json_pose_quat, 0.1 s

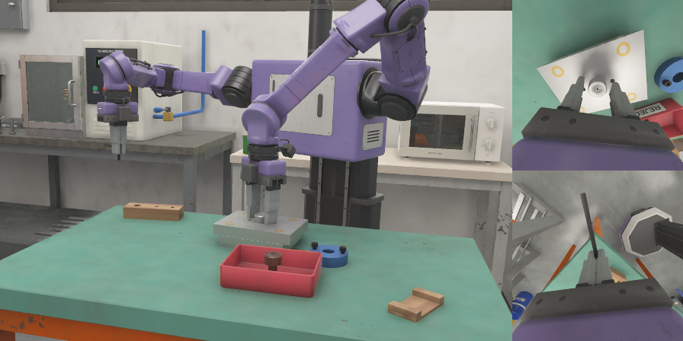R 411 -381 152, 0 0 -100, -98 21 0, 5. L 399 97 61, 0 0 -100, 21 98 0, 48. Base. Camera 1257 769 360, -77 -62 -18, -63 78 2
{"right": {"position": [0.411, -0.381, 0.152], "rotation": [0.002, -0.630, 0.777, 0.000], "gripper": 0.005}, "left": {"position": [0.399, 0.097, 0.061], "rotation": [0.002, -0.104, -0.995, 0.000], "gripper": 0.048}, "base": [0.000, 0.000, 0.000]}

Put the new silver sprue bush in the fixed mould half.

{"right": {"gripper": 0.000}, "left": {"position": [0.399, 0.106, 0.083], "rotation": [0.001, -0.104, -0.995, 0.001]}}
